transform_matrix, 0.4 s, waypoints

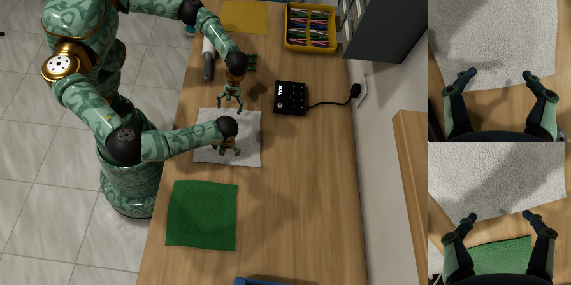R 475 -209 55, 3 14 -99, 98 -20 0, 57, tips 0 -35 97, 0 34 97. L 466 -48 55, -7 -33 -94, -98 21 0, 57, tips 0 35 96, 0 -34 97. Camera 497 -662 920, -6 48 -87, 99 13 0
right matrix: 0.203 0.979 0.026 0.475 0.969 -0.205 0.140 -0.209 0.142 -0.003 -0.990 0.055; gripper: 0.057; thumb: 0.000 -0.035 0.097; index: 0.000 0.034 0.097
left matrix: -0.195 -0.979 -0.065 0.466 -0.922 0.205 -0.328 -0.048 0.335 -0.004 -0.942 0.055; gripper: 0.057; thumb: 0.000 0.035 0.096; index: 0.000 -0.034 0.097

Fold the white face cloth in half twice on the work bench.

right matrix: 0.211 0.977 0.027 0.478 0.967 -0.213 0.141 -0.203 0.143 -0.004 -0.990 0.015; index: 0.000 0.033 0.097
left matrix: -0.202 -0.977 -0.069 0.469 -0.921 0.214 -0.327 -0.042 0.334 -0.003 -0.943 0.016; thumb: 0.000 0.034 0.096; index: 0.000 -0.033 0.096
